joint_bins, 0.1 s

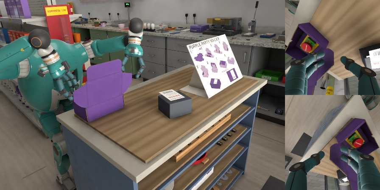R joints 119 73 -56 84 105 -96 -86, 592 -218 177, 13 28 -95, -64 75 14, 40, tips 0 -29 145, 12 28 147, -12 28 147. L joints 125 51 -57 67 100 -98 -95, 631 88 175, 7 -31 -95, 81 58 -13, 40, tips 0 29 145, 12 -28 146, -12 -28 146. Torso joints 313. Base. Camera 1350 -628 513, -62 68 -41, 75 66 -5

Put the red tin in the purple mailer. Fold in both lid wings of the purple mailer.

129 123 127 128 126 130 139 81 128 128 128 128 128 128 128 128 128 129 124 126 127 128 130 137 82 128 128 128 128 128 128 128 128 128 129 128 128 128
